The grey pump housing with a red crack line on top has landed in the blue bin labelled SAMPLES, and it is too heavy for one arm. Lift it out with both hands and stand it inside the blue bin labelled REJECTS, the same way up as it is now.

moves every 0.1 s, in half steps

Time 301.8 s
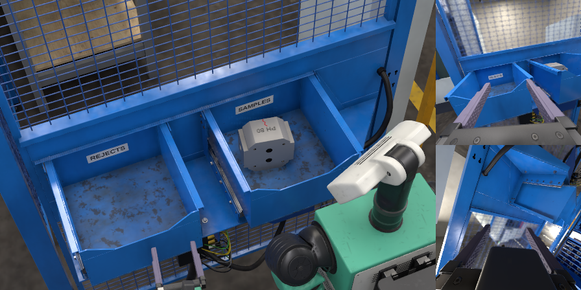C552 R636871566411506545459531414080e659881473 L459870462478507597598507521080e540886399

R499498498500500500480 L499500498500500500480
R484500500502500496500 L501500507497502500500
R463500499504500489460 L504498520492506499460
R440502500503500482500 L505498535485508497500
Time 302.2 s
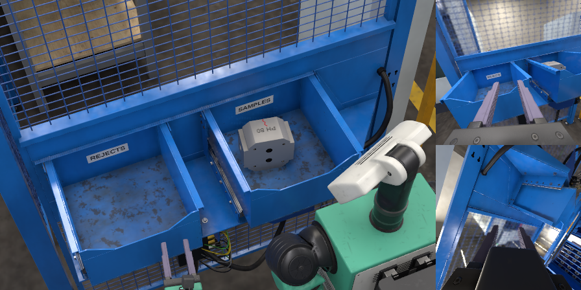C552 R631871566411511545461535415040e658882472 L460870465481512598598507518040e539885398

R420502501504500476476 L507498546481510495480
R408502501507500471500 L509498552479514497500
R400502502508500470480 L512498555476514496480
R398502502509502467500 L512498555475514495500
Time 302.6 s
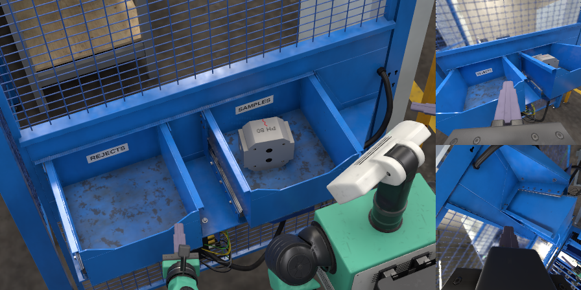C552 R611872567416528546470546417000e659882469 L462870477492529595600506507000e528883392

R398502502509502467500 L512496555476516496500
R399502501509500467500 L512496555475516498500
R399502501507500465500 L514496554473514496500
R399500503507502465500 L514494554473514496500
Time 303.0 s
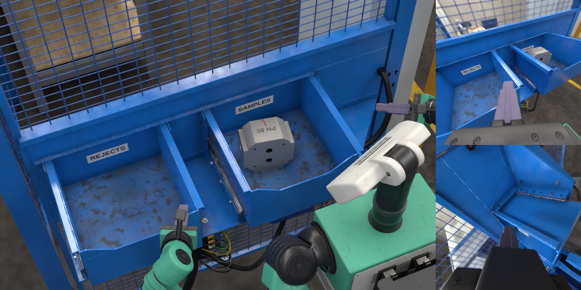C552 R588873567426546548483557420000e664875475 L465869489504547588600503494000e507876388

R399500503510502465500 L512494552476516496500
R410500502508500470500 L511496548479514497500
R429500502508500475500 L511496538482510497500
R443502503508502478500e469484575 L510494531483510498500
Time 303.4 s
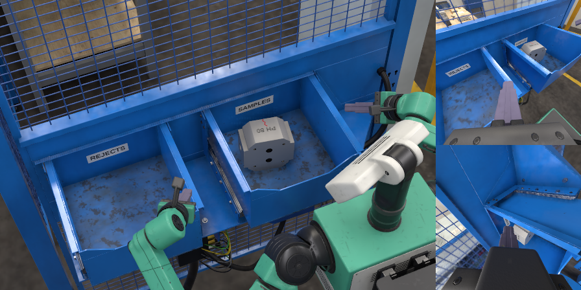C552 R569873568438559552497564424000e667862496 L467868499514560578599499484000e487866393

R441502505508504478500e426538574 L510494531483510498500
R424498503507502474500e387558581 L512494539482512497500
R409498503507500468500 L513494547479514497500
R400498502509500467500 L510494549476514496500
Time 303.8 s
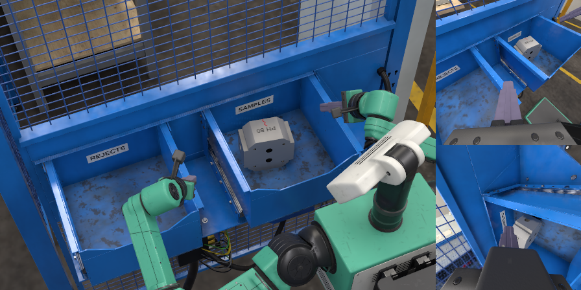C552 R551874569452568556510568427000e645870513 L469867509522572566597493475000e473853402

R400500502507500468500 L511494548476514496500
R403500500508500470500 L516490547476516496500
R408506501508500472500 L516490547476516496500
R410520504505500478500e395472517 L517490548477514498500
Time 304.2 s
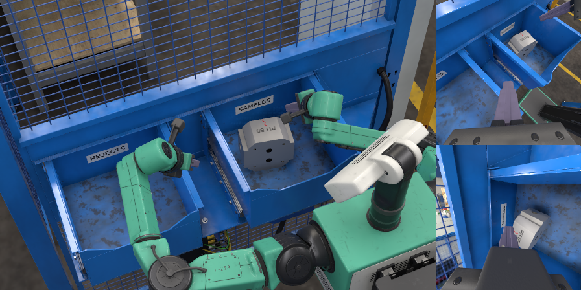C552 R529875569469574560526567431000e616867524 L471866520532582547593484466000e463831418

R415534508503500485500e412478503 L517490551477514498500
R424546511504500492500e430486494 L515490553476516496500
R436550511 L515492550478514495500
R454544510 L515492543482512497500
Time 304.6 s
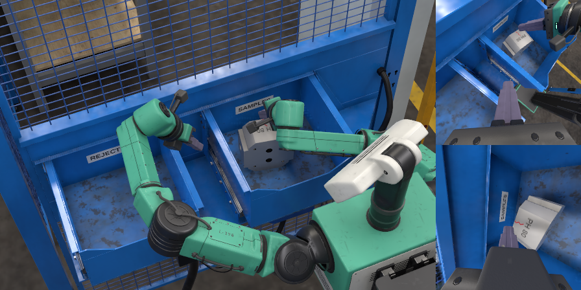C552 R512884572474574562531567432000e599863523 L473865531538588528588474460000e465816440

R468536506 L513492534486510499500
R480524504 L511492522492506499500
R488516502 L509494514494504499500
hold
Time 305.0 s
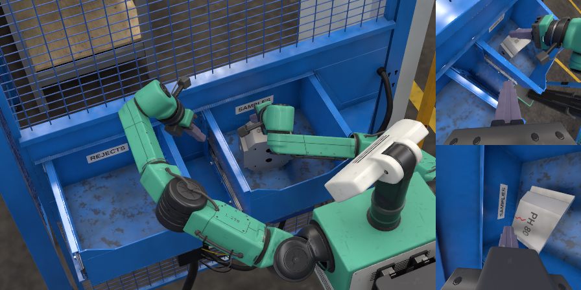C552 R507889573473574561530567432000e594863521 L475864536540589519586470457000e469814453

hold
R504500499
hold
hold
hold
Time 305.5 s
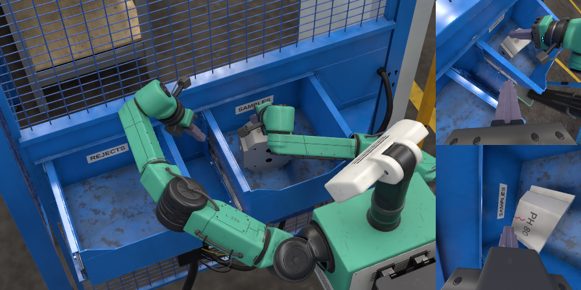C552 R507889573473574561530567432000e594864521 L475864536540589520586471458000e469814453

R506498498 L506496498
hold
hold
L505498496
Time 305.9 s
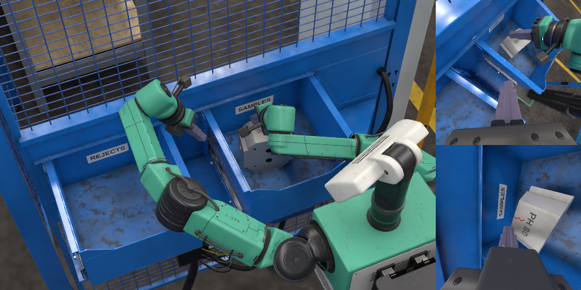C552 R508889573473574561530567432000e595864521 L475864536540589520586471458000e469813453

hold
hold
R504506499
R506514498
R507514496
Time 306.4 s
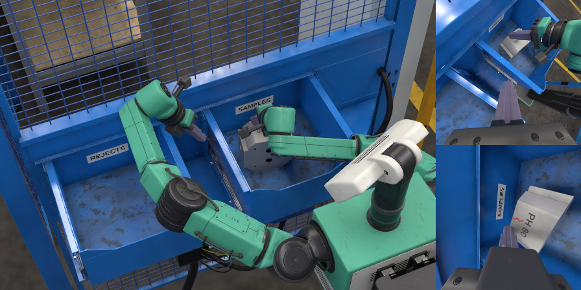C552 R508891573473574561530567432000e595865521 L475864536540589520586471458000e469813453

R506510498
R506512498499498498500
R506516498
R506518492497496497500
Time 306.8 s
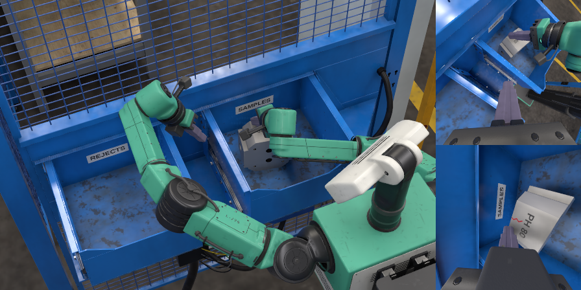C552 R508891573472573562530568433000e596865521 L475863535540589520586471458000e469813453

R505520488496492498500
R505520478495486497500
R504520468495480497500
R505520456495474497500
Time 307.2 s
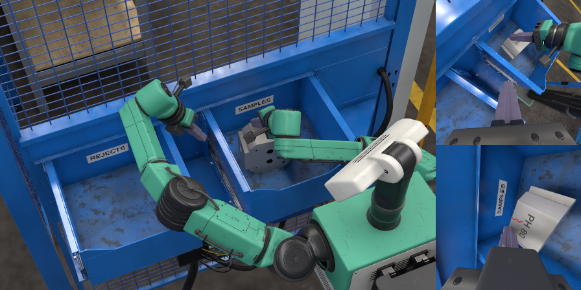C552 R508891570466572560536569437000e599867521 L475864536540589519586471458000e469813453

R509520451493470495500
R510520450495466494500
R513520450495464497500
R519520451493464495500
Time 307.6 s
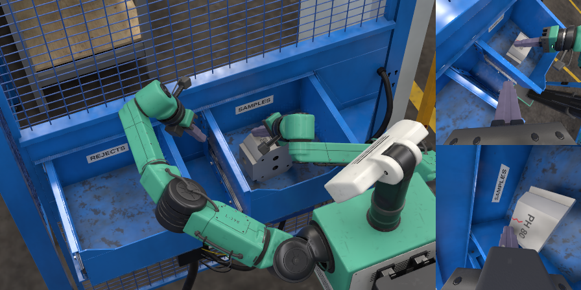C552 R508891561452572550551569449000e608869522 L475864535540589520586471458000e469813453

R523520452495466494500
R527520454495466494500
R530520454495464494500
R534520456496464493500
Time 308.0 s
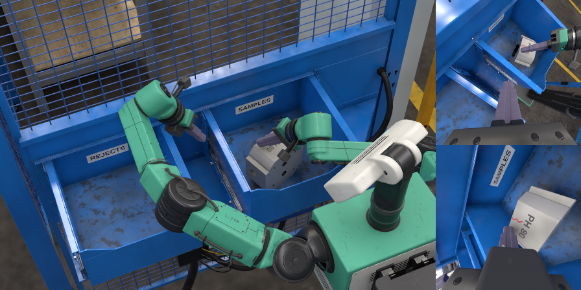C552 R512891552440572534563569464000e619870522 L475864536540589520586471458000e469813453

R538520461498464494500
R539520465496466495500
R541520468496468493500
R539520472496470493500
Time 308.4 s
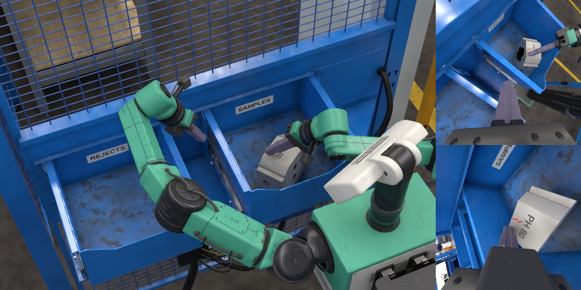C552 R517891545433572518570569483000e629868522 L475864535540589520586471458000e469813453

R538520476496476493500
R534520485498486491500
R529520489498494491500
R525520492
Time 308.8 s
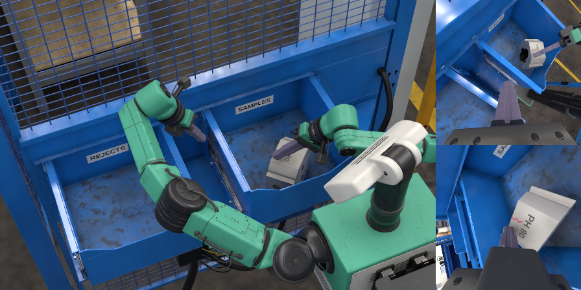C552 R522891541432573509572569492000e634866521 L475864535540589520586471458000e469813453

R519520495498500494500
hold
hold
R510498500 L508498488
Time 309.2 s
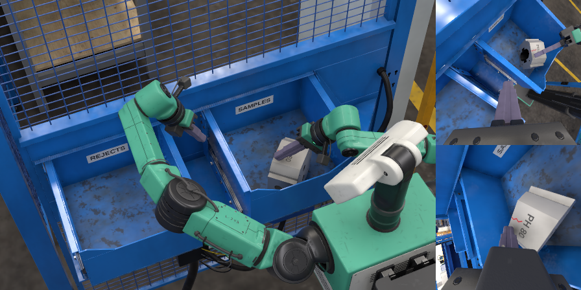C552 R523891541431572509572569492000e635866521 L475864535540589520586471458000e469813453

R509478498498502491500 L511500473
R516458497503506487500 L513498456
R529458494506510482500 L514500444
R542476491508516478500 L514500436
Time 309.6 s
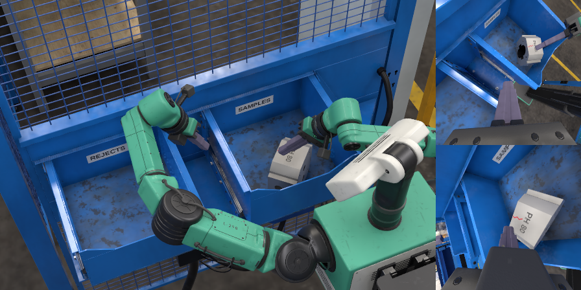C552 R526885541439578513577563489000e633863524 L477864528540589520586471458000e466814443

R550494492508518472500 L515502433
R557502494510520471500 L515504433
R559504495510520471500 L516502435
R559506495510520471500 L519502435
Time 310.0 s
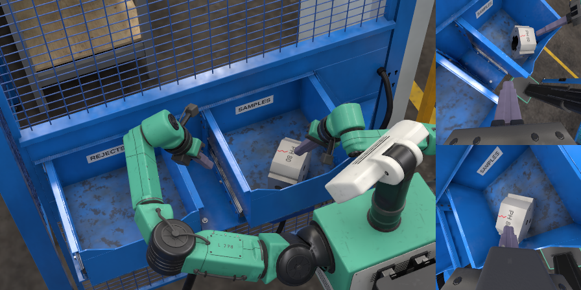C552 R538885539458587526586547481000e632859525 L480865513540589521586471458000e464819429

R557508494508518472500 L517502433
R545524494508516478500e493496504 L516504432
R530540496504512483500e497502500 L516504435
R514542498502506490500 L512502443
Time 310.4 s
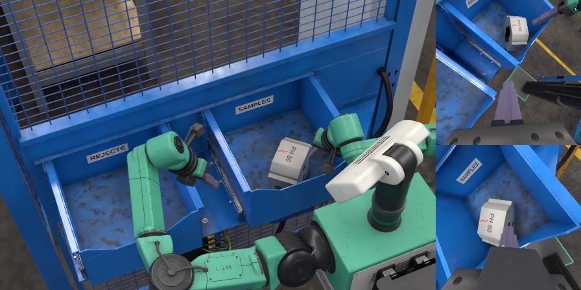C552 R547890538476591535590534473000e631859526 L483866499540589521586471458000e464831417

R503538500 L511500454
R500528500 L510500465
R501518502 L508502475
R503508500 L504500486
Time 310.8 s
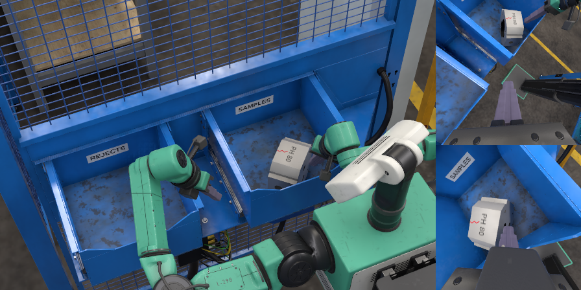C552 R547896539478591535591532472000e632861525 L485866492540589520586471458000e465840413

L503498495
L503498497
hold
hold
hold
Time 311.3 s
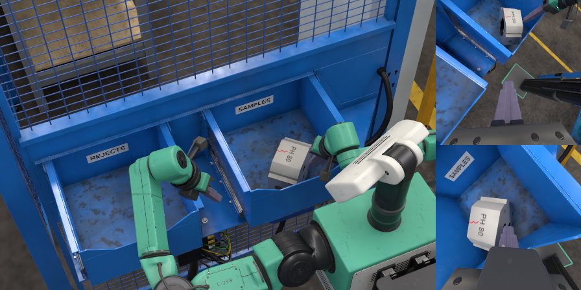C552 R547897539478591535591532473000e632861525 L485866491540589520586471458000e465840413

Le499512506
Le499522508
Le499522511
R502500499 Le499524514
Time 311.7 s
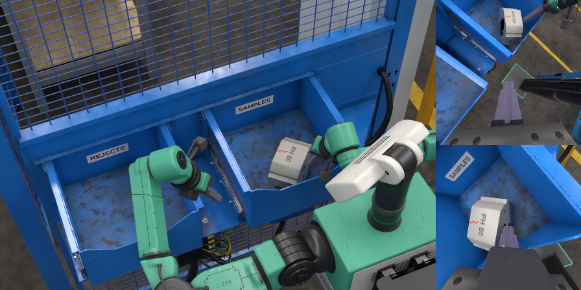C552 R547897539478591535591532473000e632861525 L485866491540589520586471458000e465844414

Le500530516
Le502540522
Le504548530
Le507548536
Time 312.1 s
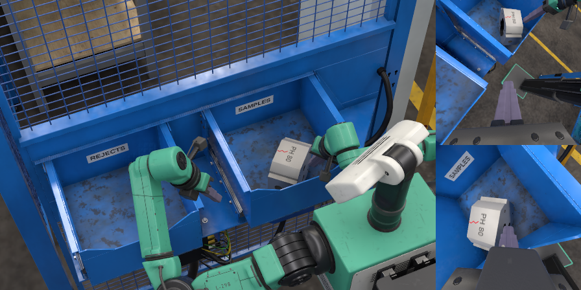C552 R547897539478591535591532473000e632861525 L485866491540589520586471458000e465853420

Le507538530
hold
hold
hold
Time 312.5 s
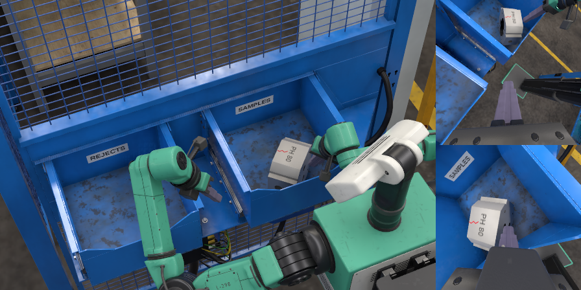C552 R547897539478591535591532473000e632861525 L485866491540589520586471458000e466857424

L509498521e491478502
L516500544502502499500e485458513
L519502567e485466536
R501500502500500500512 L523502585e491484565
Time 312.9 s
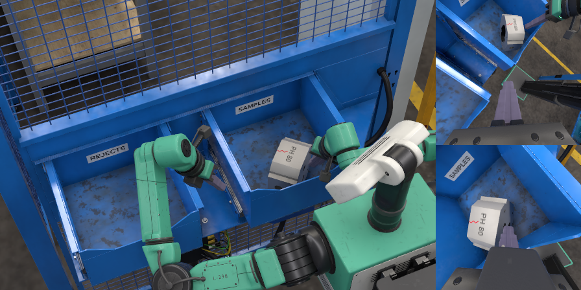C552 R547897539478591535591532473000e632861525 L488867502541589519585470457000e464851428

R497502503 L528502596504500499500e498492582
R491502505501500502522 L530502602e506494589
R489502506 L530502602504502502500e515496594
R487502506501500502509 L529502603506502501500
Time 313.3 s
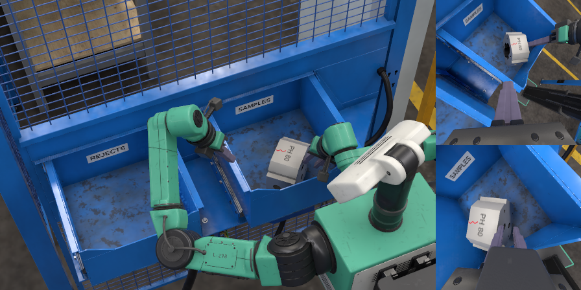C552 R546897540478591536591532472029e630861525 L494867524541589519584471455000e465850448

R485502507 L527504605
R482502507500500500510 L526510606504500499500
R482504507 L525524602
R485504507500500500509 L523542590
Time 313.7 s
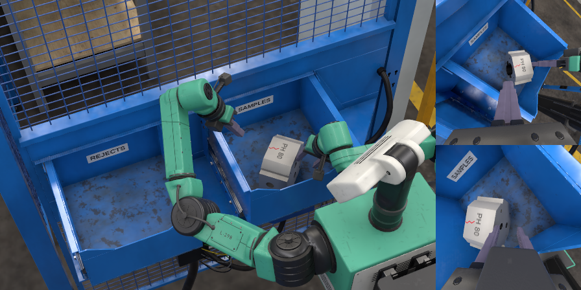C552 R543898541479591536591532472047e627862526 L500871546542588520584470454000e473848467

R487506503 L521564566504500502500
R487504503500498500509 L516582544
R485506504 L510582525
R485504504500500500508 L503572513
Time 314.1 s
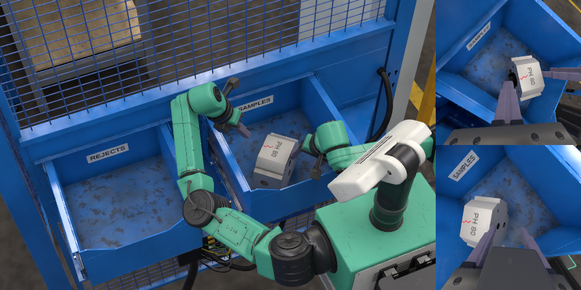C552 R541899542478591536591533473063e626862526 L504887555542589521584472453000e479852473

R484506503 L501558507
R485504504500500500508 L501544504502500499500
R487506503 L501530502
R488504505500500500507 L500522500
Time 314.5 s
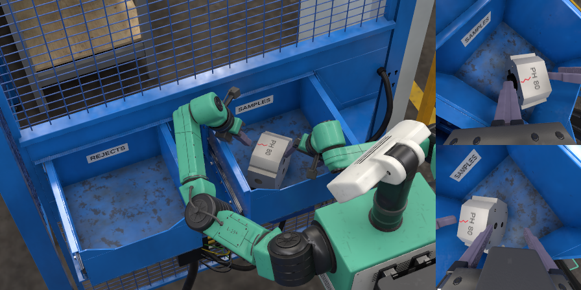C552 R539899543478591536590533473076e624862526 L504896556542588521584472453000e480856472

R488506505 L503510500
R490504503500500500504 L506504498
R491504502 L506500495
R493504501 L506500495
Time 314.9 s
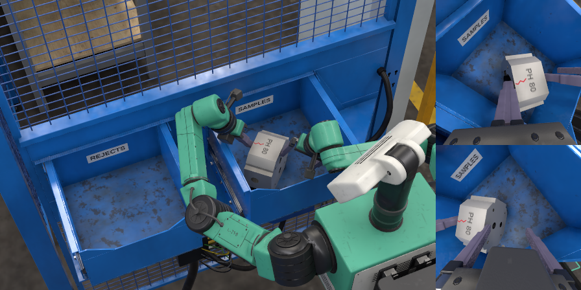C552 R537899544477590536590534473078e623862526 L505897556542588522584472453000e480857472

hold
hold
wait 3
R497508500
R499512498
